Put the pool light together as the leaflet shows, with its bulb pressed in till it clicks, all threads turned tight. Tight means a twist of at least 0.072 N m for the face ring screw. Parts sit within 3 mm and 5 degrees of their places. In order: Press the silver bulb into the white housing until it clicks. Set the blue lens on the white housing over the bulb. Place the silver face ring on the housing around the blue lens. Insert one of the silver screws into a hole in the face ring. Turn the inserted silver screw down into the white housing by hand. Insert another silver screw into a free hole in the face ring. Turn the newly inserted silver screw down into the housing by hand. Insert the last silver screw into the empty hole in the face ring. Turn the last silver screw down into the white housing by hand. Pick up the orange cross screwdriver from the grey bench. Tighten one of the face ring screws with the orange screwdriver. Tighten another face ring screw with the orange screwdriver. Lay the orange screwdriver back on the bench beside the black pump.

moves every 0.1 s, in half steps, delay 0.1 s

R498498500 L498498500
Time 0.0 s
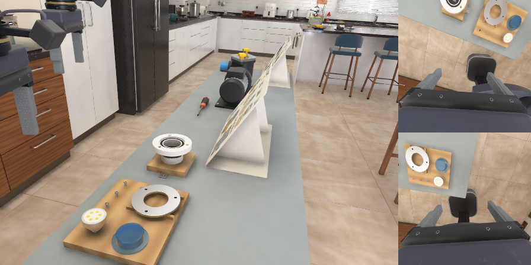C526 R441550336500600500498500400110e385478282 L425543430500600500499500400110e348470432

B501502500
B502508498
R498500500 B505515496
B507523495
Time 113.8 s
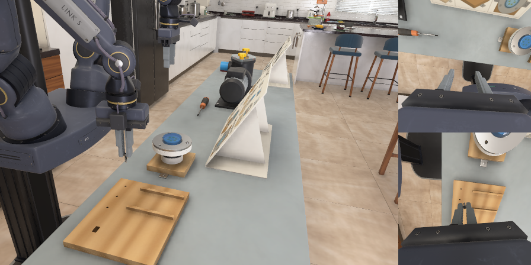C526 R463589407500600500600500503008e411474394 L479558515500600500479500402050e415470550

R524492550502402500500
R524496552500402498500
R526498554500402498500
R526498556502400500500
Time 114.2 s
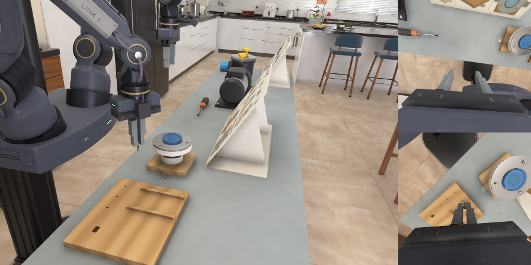C526 R468588417500600500572500570008e416475394 L479558515500600500479500402050e415470550

R526500554502402500500
R526500554500402500500e542518506
R526500554500404500500e542518508
R526502552500404500500
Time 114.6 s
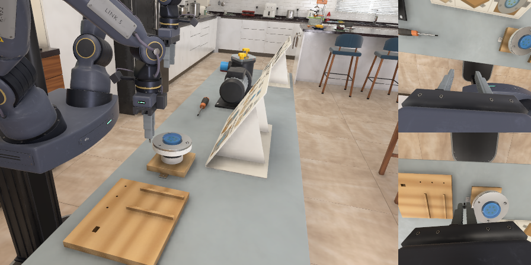C526 R474588429500600500506500600008e425479394 L479558515500600500479500402050e415470550

R518516538502426500500
R510530524502450498500
R504524512500474498500
R500508504
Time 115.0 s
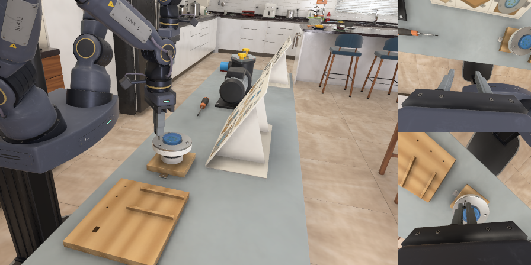C526 R479591438500600500451500587008e434485395 L479558515500600500479500402050e415470550

hold
hold
hold
R496506498
R496514500
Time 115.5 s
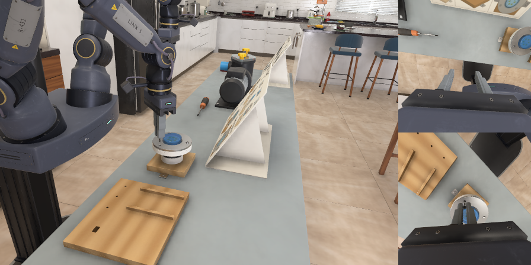C526 R479592438500600500449500586008e435485396 L479558515500600500479500402050e415470550

R496516500
R498514500
R498512500
R498510500
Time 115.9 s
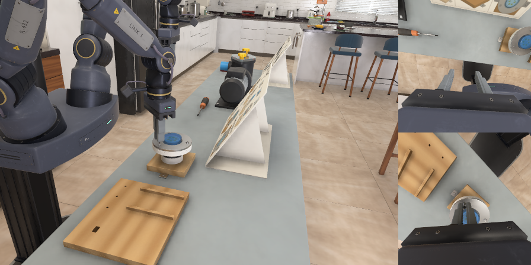C526 R479596438500600500449500586008e436486396 L479558515500600500479500402050e415470550

R498506500
hold
hold
R498508500
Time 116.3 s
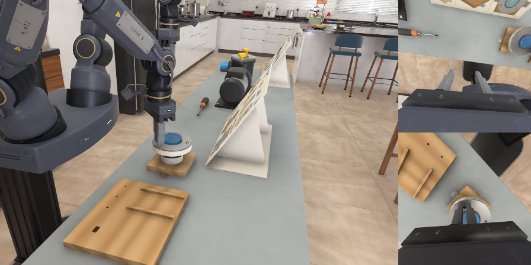C526 R479597438500600500449500586008e437487396 L479558515500600500479500402050e415470550

R498516500
R498512500
hold
hold
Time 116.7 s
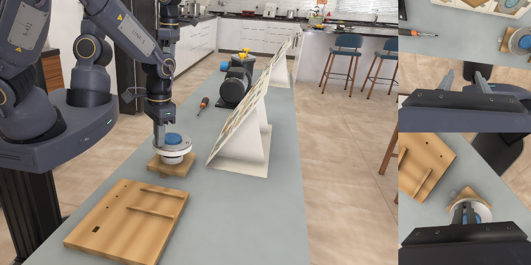C526 R479599438500600500449500586008e439488396 L479558515500600500479500402050e415470550

R498502500502548500500
R498502500502596500500
R498502500500614500500
R498502500500614500500
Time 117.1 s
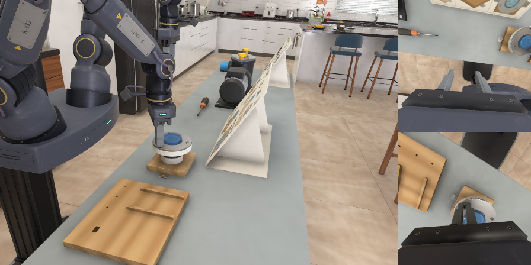C526 R479599438500600500471500596008e438486399 L479558515500600500479500402050e415470550

R498502500500618500500e494482544
R498502500500618500500
R498502500500616500500
R498502500500618500500
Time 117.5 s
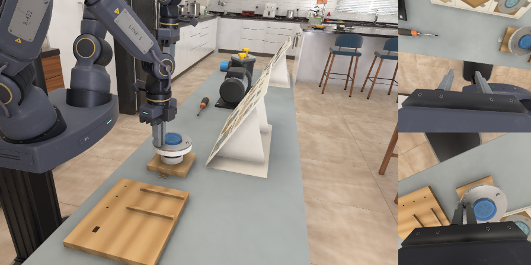C526 R479599438500600500561500579008e436482407 L479558515500600500479500402050e415470550

R498502500500618500500
R498502500500618500500
R498502500500620500500
R498502500500620500500
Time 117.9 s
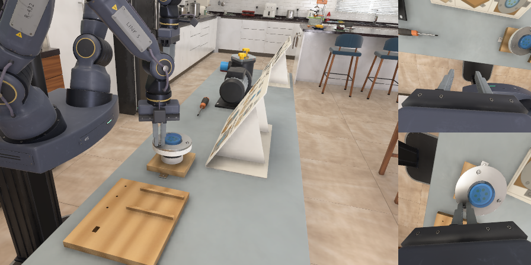C526 R479599438501600500600499505008e435480415 L479558515500600500479500402050e415470550

R498502500500616502500e494494550
R496502500500616502500
R496502500500616500500
R496502500500618500500
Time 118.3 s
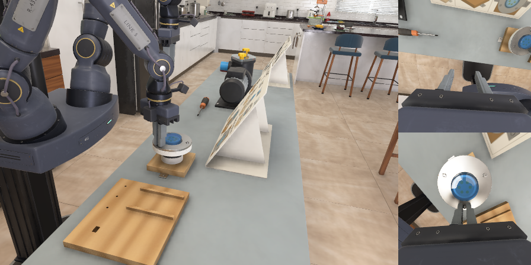C526 R479599438500600500568500427008e433478425 L479558515500600500479500402050e415470550

R496502500500618500500
R496502500500618500500
R496502500500616500500e494506556
R496502500500618500500
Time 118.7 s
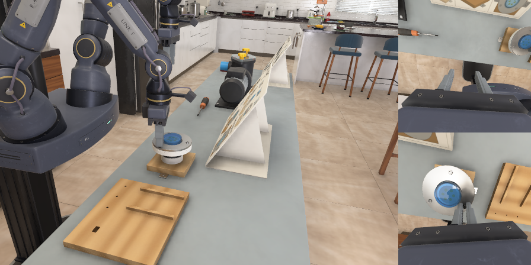C526 R479599438500600500488500401008e431478435 L479558515500600500479500402050e415470550

R496502500500616500500
R496502500500618500500
R496502500500616500500
R496502500500618500500
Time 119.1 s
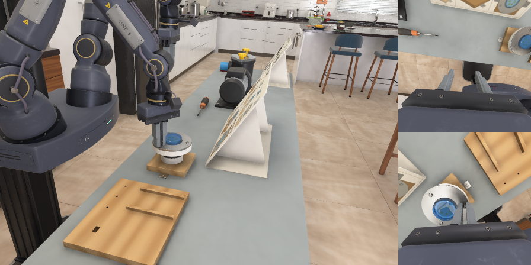C526 R479599438500600500417500444008e430480446 L479558515500600500479500402050e415470550

R496502500500616500500e494524562
R496500500500618500500
R498500500500616500500
R498500500500618500500
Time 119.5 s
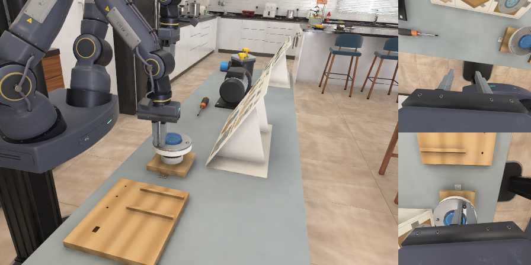C526 R479599438500600500404500527008e428485459 L479558515500600500479500402050e415470550

R498500500500616500500
R498500500500608500500
R498500500500568500500
hold
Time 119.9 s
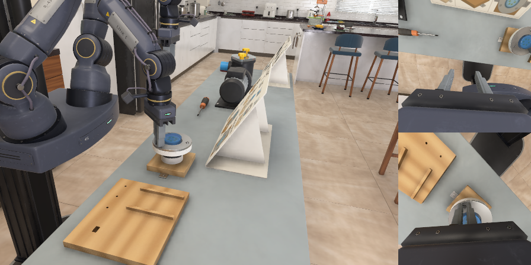C526 R479599438500600500457500590008e427491469 L479558515500600500479500402050e415470550

hold
hold
R498500500500500498510
R498500500500500498505
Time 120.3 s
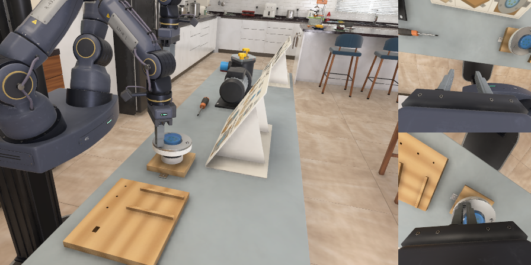C526 R479599438499600500467500594008e427492471 L479558515500600500479500402050e415470550

R498500500500500500500
hold
hold
hold
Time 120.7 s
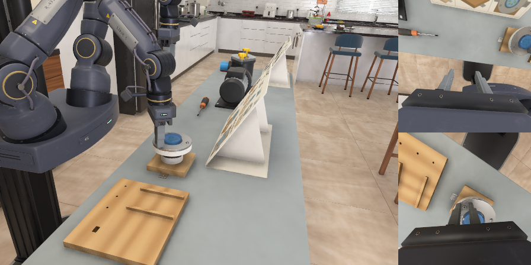C526 R479600438500600500467500595014e427492471 L479558515500600500479500402050e415470550

R498492498
R498478498e488496504
R498472498500474500500e486486492
R498480498500428500500e492472468
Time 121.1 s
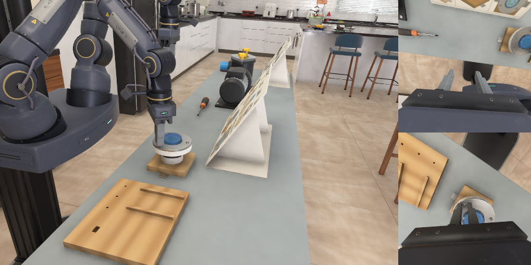C526 R479598438500600500467500595013e426491471 L479558515500600500479500402050e415470550

R498490498500396500500e500466452
R498496498500386500500e504466448
R498498498500386500500
R498498498500384500500
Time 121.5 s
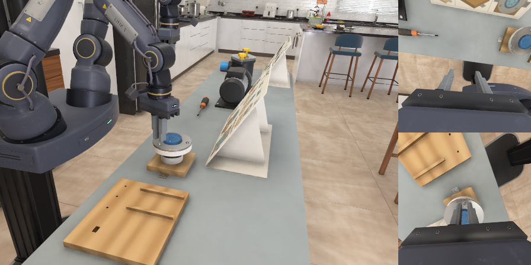C526 R479595438500600500416500554013e425485462 L479558515500600500478500402050e415470550

R498498498502386500500
R498498500502382500500
R498500498500384500500e506486450
R498500498500384500500
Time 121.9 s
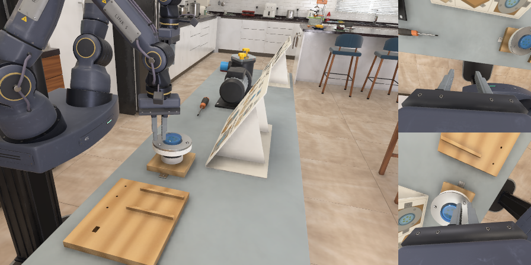C526 R479595438500600500402500481013e426479449 L479558515500600500479500402050e415470550

R496498500500382500500
R498498500500384500500
R498498500500386500500
R498498498500384500500
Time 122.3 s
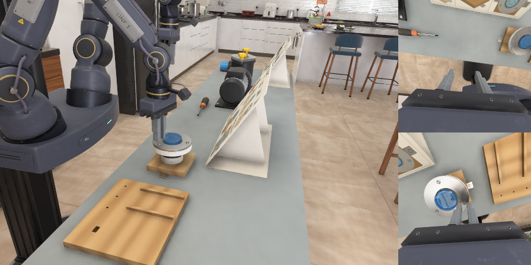C526 R479595438500600500461500408013e427477438 L479558515500600500479500402050e415470550

R498500498500386500500
R498500500500384500500e510500458
R498498500500386500500
R498498500500384500500
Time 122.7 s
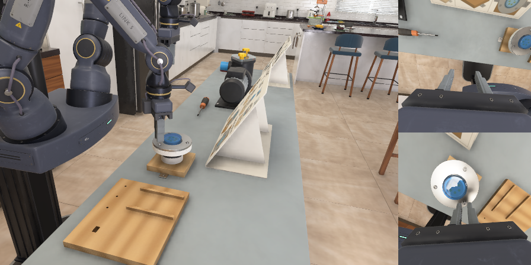C526 R479595438500600500544500410013e429476428 L479558515500600500479500402050e415470550

R498500498500384500500
R498498498500384500500
R498498500500384500500
R498500500500384500500e508508464
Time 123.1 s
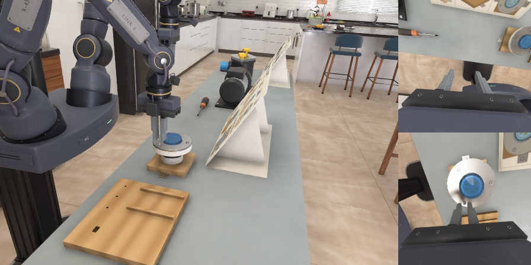C526 R479595438500600500597500476013e431477418 L479558515500600500479500402050e415470550

R498500500500384500500
R498498500500384500500
R498498500502386500500
R498500500502386500500
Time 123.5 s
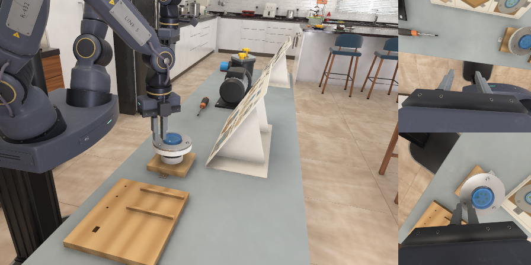C526 R479595438500600500587500550013e433479410 L479558515500600500479500402050e415470550

R498500498500384500500e508514470
R498498500500384500500
R498500500500384500500
R498506498500384500500
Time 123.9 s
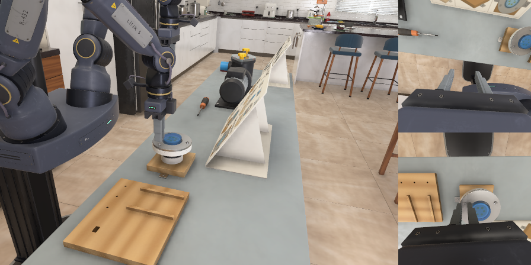C526 R479595438500600500519500598013e434482402 L479558515500600500479500402050e415470550

R498514500500412500500
R496524500500456500500
R496522500502488500487
R498510500
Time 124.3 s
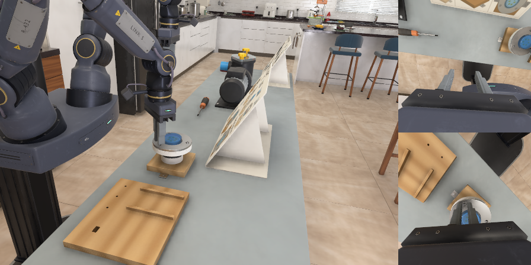C526 R479598438500600500448500586013e438486398 L479558515500600500479500402050e415470550

hold
hold
hold
hold
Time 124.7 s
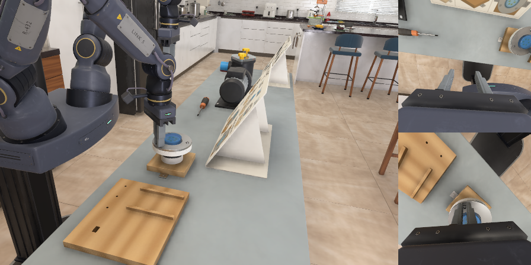C526 R479599438499600501448499586008e438487397 L479558515500600500479500402050e415470550

R498498500500526500500
R498498500498572500500
R498498500498604500500
R498498500500614498500e490480540
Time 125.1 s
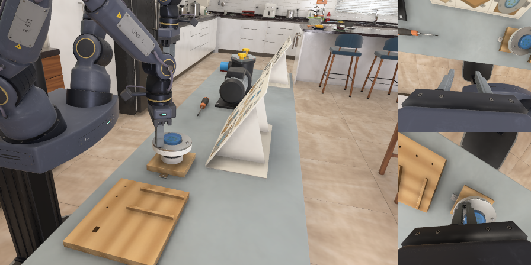C526 R479599438499600500481500598008e438486399 L479558515500600500479500402050e415470550

R498498500500614498500
R498498498500614500500
R498498498500616500500
R498498498498616500500
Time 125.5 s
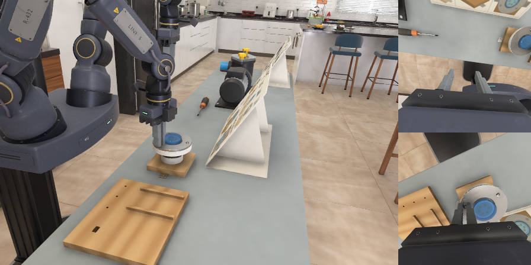C526 R479599438500600501562499578008e436482407 L479558515500600500479500402050e415470550

R498498498498614502500e494488546
R498498498500616500500
R498498498500616500500
R498498498500616500500
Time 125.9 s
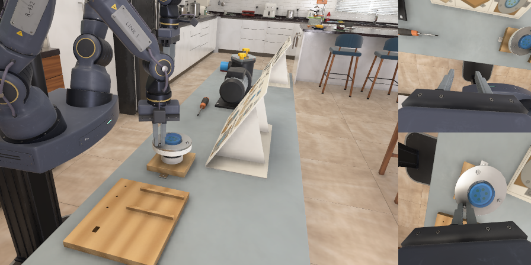C526 R479599438501600501600499503008e434480416 L479558515500600500479500402050e415470550

R498498498498614502500
R496498498498614502500
R496498498500614500500e490496552
R496498498500614500500
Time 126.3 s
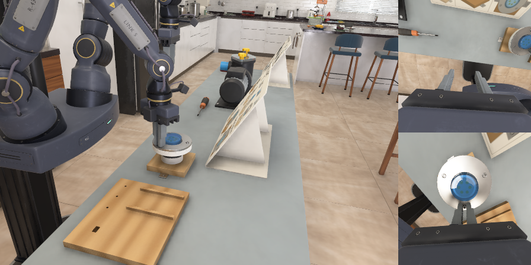C526 R479599438500600500575500434008e433478425 L479558515500600500479500402050e415470550

R496498498500614500500
R496498498500618500500
R496498498498614502500
R496498498500614502500
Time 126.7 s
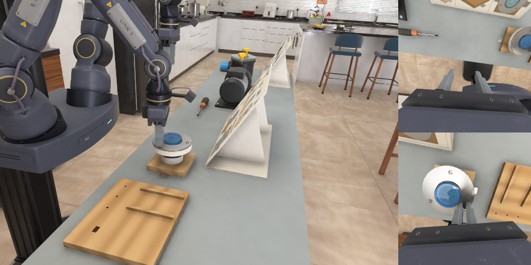C526 R479599438501600500488500401008e431478436 L479558515500600500479500402050e415470550

R496498498500616500500
R496498498498614500500e490514560
R496498500500616500500
R496498500500614500500
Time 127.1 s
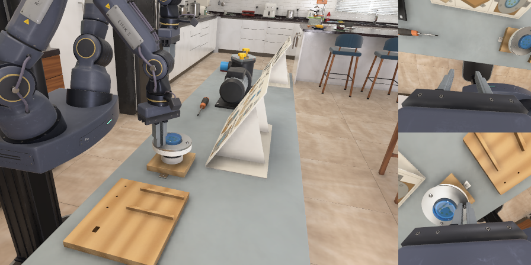C526 R479599438500600500422500437008e429481447 L479558515500600500479500402050e415470550

R496498500500616500500
R496498500500616500500e494528562
R496498500500616500500
R496498500500616500500
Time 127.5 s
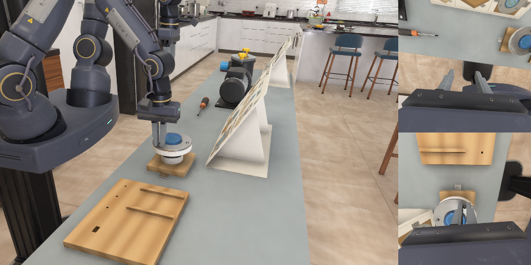C526 R479599438500600500404500529008e428485459 L479558515500600500479500402050e415470550

R498498500500614502500
R498498500500614502500
R498498500500590500500
R498498498500542500500
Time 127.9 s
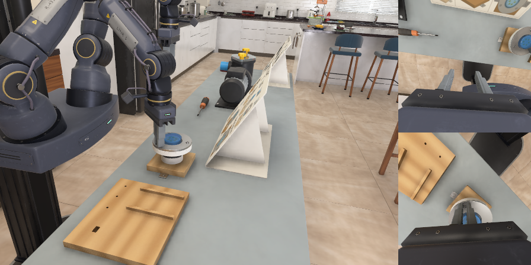C526 R479599438500600501458499591008e427492471 L479558515500600500479500402050e415470550

hold
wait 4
R496496498
hold
hold
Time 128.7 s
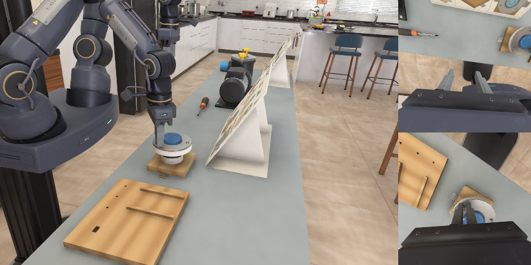C526 R479599438500600501467499594008e427493472 L479558515500600500479500402050e415470550

hold
R498496498498502500510
R498496498498502500505
R498496498500500500500
hold
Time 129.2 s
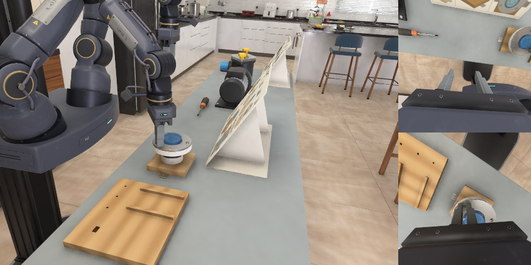C526 R479599438500600500468500595016e427494473 L479558515500600500479500402050e415470550

R496492498
R496480498
R498476500500474498500e486486494
R500482500500428498500e492476476
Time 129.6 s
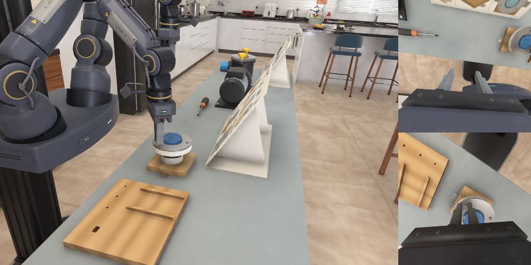C526 R478596438500600500465500594013e425492472 L479558515500600500479500402050e415470550

R498490498500396500500
R498496498500386500500
R498498498500386500500
R496498498500386500500
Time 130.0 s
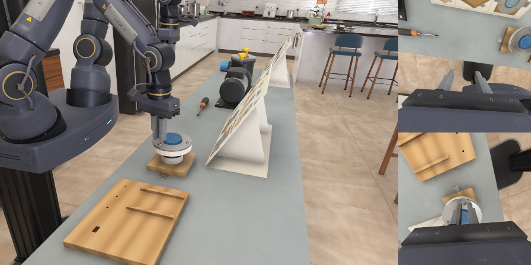C526 R479595438500600500410500544013e425486464 L479558515500600500479500402050e415470550

R498498498500386500500
R498500500500386500500e506480450
R498500500500384500500
R498498500500384500500
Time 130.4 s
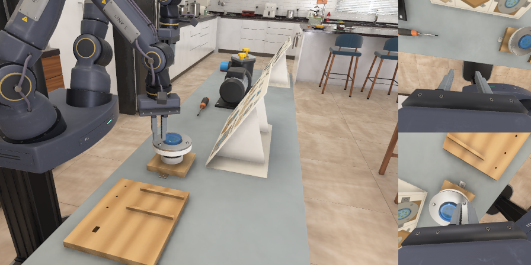C526 R479595438500600500404500471013e426480452 L479558515500600500479500402050e415470550

R498498498500386500500
R498498498500384500500
R498498498500384500500
R498498500500386500500e508496454
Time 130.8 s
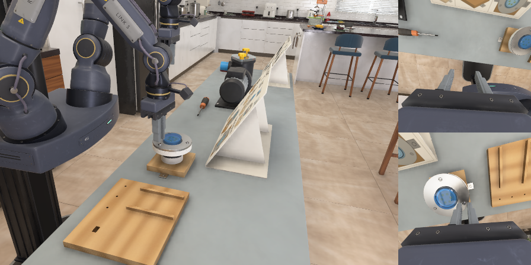C526 R479595438500600500471500404013e427477440 L479558515500600500479500402050e415470550

R498500500500386500500
R498500500500384500500
R498498498500386500500
R498498498500384500500
